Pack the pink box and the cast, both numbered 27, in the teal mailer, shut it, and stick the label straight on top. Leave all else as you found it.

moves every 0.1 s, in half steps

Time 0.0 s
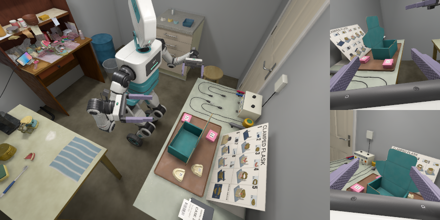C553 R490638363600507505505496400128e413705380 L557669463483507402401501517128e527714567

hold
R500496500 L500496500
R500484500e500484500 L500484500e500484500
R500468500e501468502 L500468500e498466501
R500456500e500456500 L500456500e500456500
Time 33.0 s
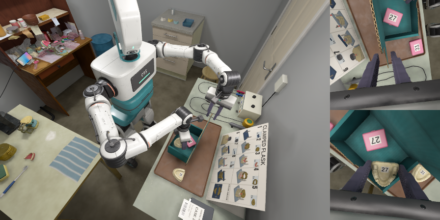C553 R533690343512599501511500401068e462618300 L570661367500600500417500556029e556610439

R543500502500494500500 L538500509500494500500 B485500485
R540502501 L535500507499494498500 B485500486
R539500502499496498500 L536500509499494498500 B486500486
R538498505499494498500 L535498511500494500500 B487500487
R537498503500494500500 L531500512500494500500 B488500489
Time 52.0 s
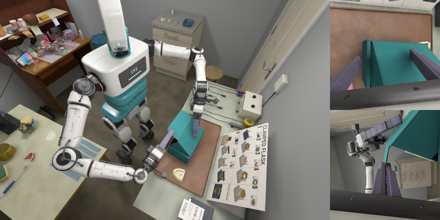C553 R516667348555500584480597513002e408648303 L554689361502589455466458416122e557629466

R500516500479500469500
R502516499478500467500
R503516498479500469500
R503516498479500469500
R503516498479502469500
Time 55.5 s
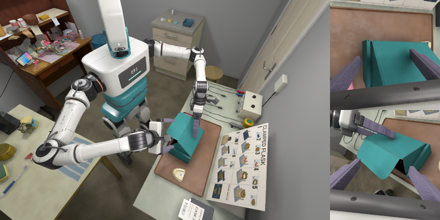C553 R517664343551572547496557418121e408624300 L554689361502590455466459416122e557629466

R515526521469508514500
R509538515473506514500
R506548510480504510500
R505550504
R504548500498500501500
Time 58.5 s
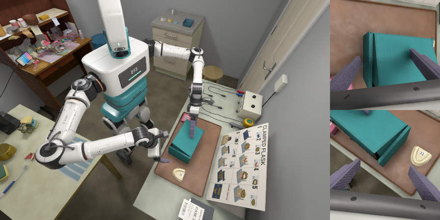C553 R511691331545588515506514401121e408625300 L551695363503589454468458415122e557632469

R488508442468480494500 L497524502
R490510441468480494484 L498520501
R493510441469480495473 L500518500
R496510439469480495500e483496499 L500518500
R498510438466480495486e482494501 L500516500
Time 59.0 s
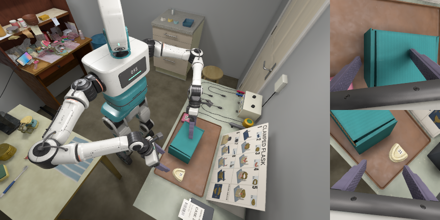C553 R508693315549587497525483405091e402625300 L550699363503589455467458415122e557634469

R499510440466480495500 L502514499
R498508443468480494486 L502514499
R499510440468480494500 L502512499
R500510439468480494486
R501510441468480494500
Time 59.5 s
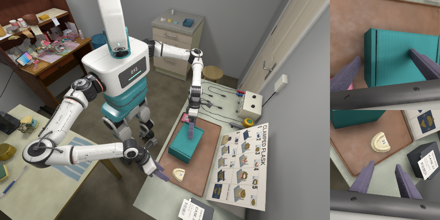C553 R508695298556581481541454421049e397626301 L550700363503589454467458416122e557635469

R504508441468480494486
R507508442468480494500
R508508444468480494491
R512508443468480494500
R517508443468480494500
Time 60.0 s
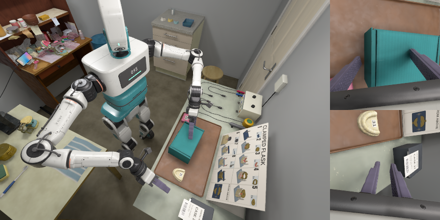C553 R509698283565570470550431448026e394628301 L550700363503589454467458416122e557635469

R525506445468480494500
R533504447471482494500
R542502453478486495500e536504494
R545502463486492497500e541498494
R529500478493496500500e528502497
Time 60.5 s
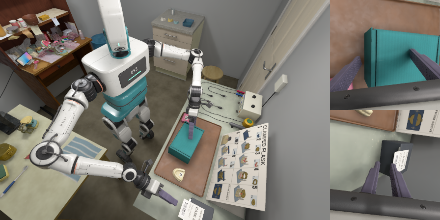C553 R519699270573559465553419473026e401630300 L550700363503589454467458416122e557635469

R509500492
hold
hold
hold
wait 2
R501504497
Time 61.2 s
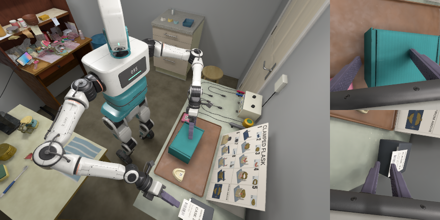C553 R520698269573559465553419475026e402630300 L550700363503589454467458416122e557635469

hold
hold
hold
R520500490 L504480502505500497500
R538500482 L508456502509502495500
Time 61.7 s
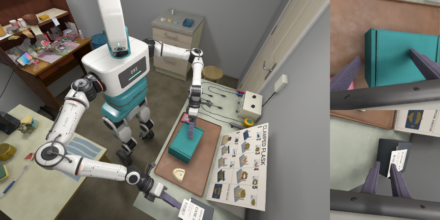C553 R523699267573559465553419475026e404631300 L550698364503590456466460415122e557634468

R541500482 L516446504513508487500
R531500486 L525454511519514481461
R522500489 L532460514523518479500
R515498493 L539464514523518479460
R507494496 L542468515523516479500
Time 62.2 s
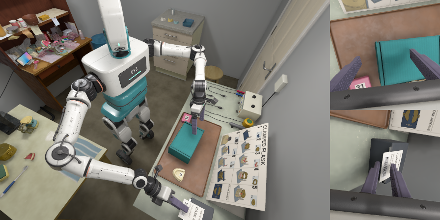C553 R530699264573559465553419474026e412630300 L559686367514595472449483416115e556623461

R502488499 L542470515523516479500
R498486501 L541474513518514484460
R498486501 L535478511513510487460
R500490500 L521488508506504491460
L508496502502502496460
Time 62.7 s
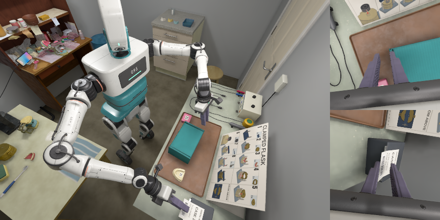C553 R530695264573559465553419475026e412629300 L567681370523596482440500420014e555617457

L502500499502500499475
R500502500500500500474
hold
hold
hold
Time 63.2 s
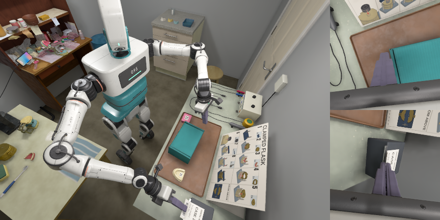C553 R530696264573559465553419475000e412629300 L567681370524596483440501420000e555617456

hold
hold
R498480501
R497458502
R485446507e478466499 Le500502500
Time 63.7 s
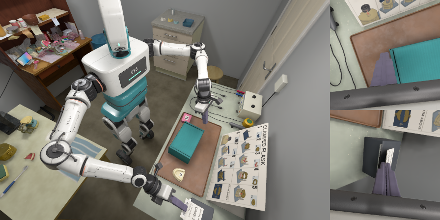C553 R529690264573559465553419475000e410627300 L567681370524596483440500420000e555617456

R477442512
R471444522
R471450537
R483462557500502500500
R499474575
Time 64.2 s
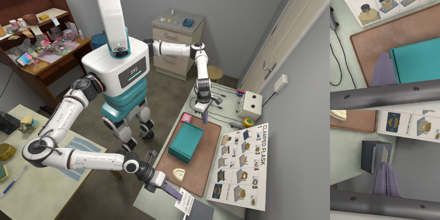C553 R523677275573559464553419474000e401621300 L567680370524596483440500420000e555617456

R513488590500504500500
R522496601e536498497 L500500500
R524498605500504500500e550496498
R525498602500504500500e558498500 Le500494500
R525500602500504500500e566502500
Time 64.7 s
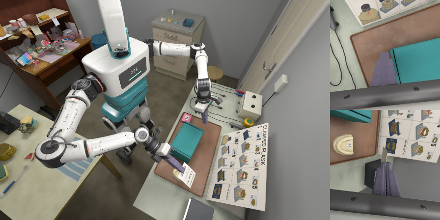C553 R529675302571559461552419472000e411621300 L567680370524596483440501420000e555617456

R525498602502504499500e576502505
R524500605e584500512
R523500603500502500500
R525498602500504500500
R525500602501504502500
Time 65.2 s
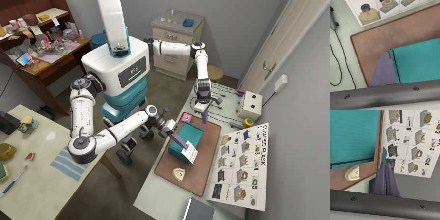C553 R535675331570559459550419470000e434622304 L567681370524596483440501420000e555616456

R521498597500504500500
R519498589e586500546
R514496578
R510494562
R505496535
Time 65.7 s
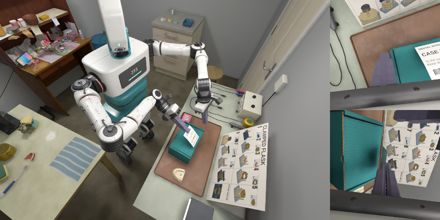C553 R539674352569558458550419469000e455622315 L567680370524596483440501420000e555617456

R502500511
R500500500
hold
hold
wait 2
R501498502
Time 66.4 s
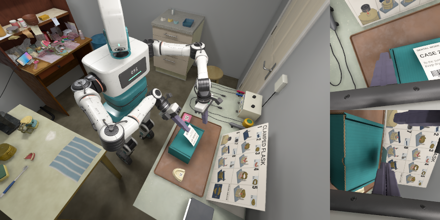C553 R539674352569559458550419469000e456622315 L567681370524596483440500420000e555617456

hold
hold
R500500500500502500500
hold
R499508498
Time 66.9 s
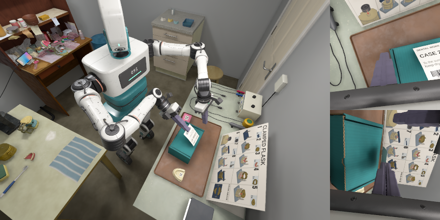C553 R539674352569558458550419469000e457622316 L567681370524596483440500420000e555617456

R498522497498500501500
R495530499
R489530505
R486528508 L489502486
R485526509 L472502458
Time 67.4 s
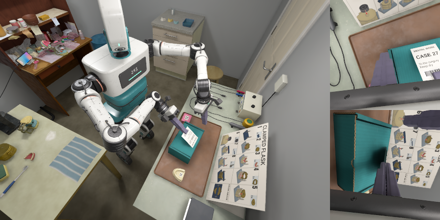C553 R537681353569558457550419470000e457626316 L565681367524596483441500420000e554617455

R486526508 L457506437
R488524507 L450510425
R491524505 L450518425
R493526504 L452526433
R497522502 L462532448
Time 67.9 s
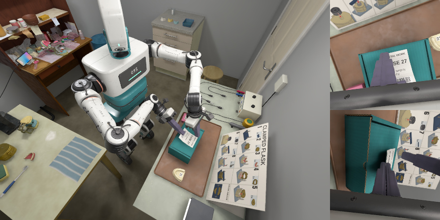C553 R534688354569558457550419470000e458631317 L552686349523596484441501420000e546619436

R498518501 L477536465
R498512501 L488536479
R500506500 L495530491
L499520498
L498512501
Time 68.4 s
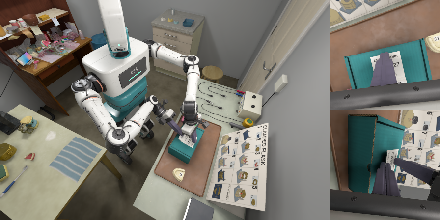C553 R534690355569558457550419470000e458632317 L550693345524596483440501420000e543623431

R500500500500500500512 L501508502
R500500500
hold
hold
hold
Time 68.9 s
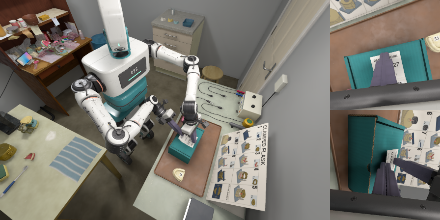C553 R534690355569558457550419470000e458632317 L550693345524596483440500420000e543623431

hold
hold
R498502501501500502500
hold
hold
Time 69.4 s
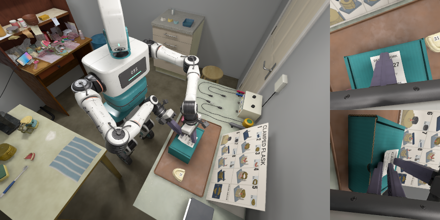C553 R534691355569559457550419469012e458632317 L550693345524596483440500420000e543623431

R491496505
R480492510500500500504
R470490504503500501500
R460490492507500500518
R454486467515500502500
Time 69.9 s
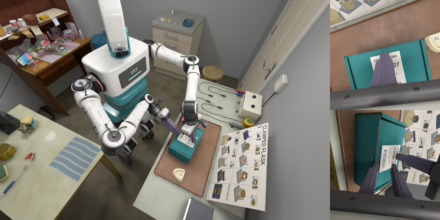C553 R526688355569561460551421466030e455632314 L550693345524596483440500420000e543623431

R455480445523500503515e392470434 L501504502
R455478434528500504500e368462437 L499492503
R454476432528500504515 L492478507
R452476436528498504500 L474476516
R455474441524498502500 L461490524
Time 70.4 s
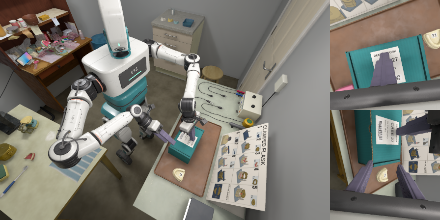C553 R513682337567571477553433448060e419624300 L546690347524596483440500420000e544621432

R473484463514500501500 L468510520
L486522511
L498522504
R502502499 L500516500
L497508499
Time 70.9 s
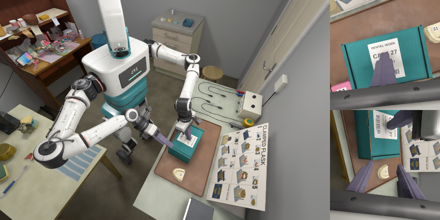C553 R511680334567572480553435445060e409623300 L543693349524596483441501420000e545623433

L498504501
L495490503
L489476505
L474476516
L462490523
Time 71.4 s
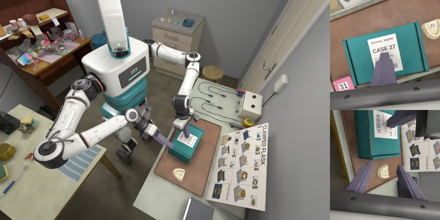C553 R511680334567572480553435445060e409623300 L539690352524596483440500420000e546621434

L469510519
L485524509
L495526503
L498518501
L500508500
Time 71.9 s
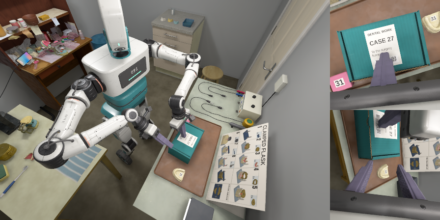C553 R511680334567572480553435445060e409623300 L536694354524596483440500420000e546622435

hold
hold
L500476504500502500510
L501444513497506499540
L504420533494516494540e521454546
L506418552492524491540e528452569
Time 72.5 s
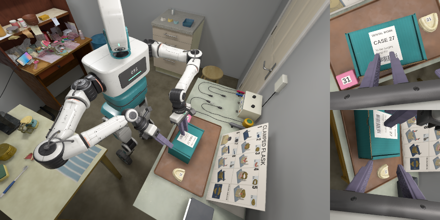C553 R511680334567572480553435445060e409623300 L536684357525595479436500423034e549617440

L507426561489526490540e529462583
L505438562490524492540e524468586
L505450555494518494521e516476572
L505460544497512495500
L503478524
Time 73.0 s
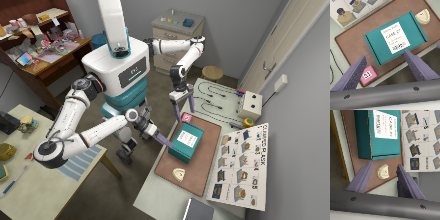C553 R511680334567572480553435445060e409623300 L538667372527590467422500437095e555609461

hold
hold
hold
hold
hold
L500500500500502500500
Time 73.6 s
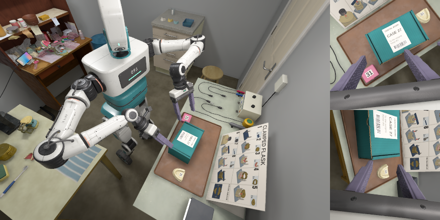C553 R511680334567572480553435445060e409623300 L538667373527591467422500437095e555609462

hold
hold
hold
hold
hold
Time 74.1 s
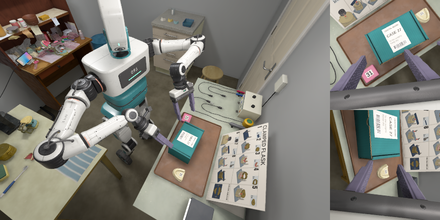C553 R511680334567572480553435445060e409623300 L538667373526591467422500438095e555609462

hold
hold
hold
hold
hold
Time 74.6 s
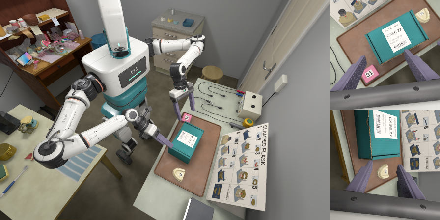C553 R511680334567572480553435445060e409623300 L538667373526591467422500438095e555609462

done
